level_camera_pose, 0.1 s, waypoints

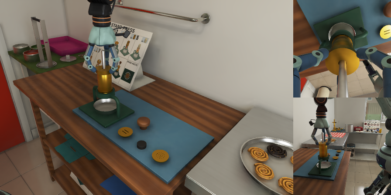R -143 307 744, -1 100 0, -6 0 -100, 55, tips 0 -35 147, 30 18 146, -32 17 146. Base. Camera 1312, 2 50 87, 100 -4 0
R464577436499600500494500400055t500500500i500500500m500500500 B500500500

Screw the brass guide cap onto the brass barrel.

R464577436499600499500500400058t500497500i503501500m498501500 B500501500
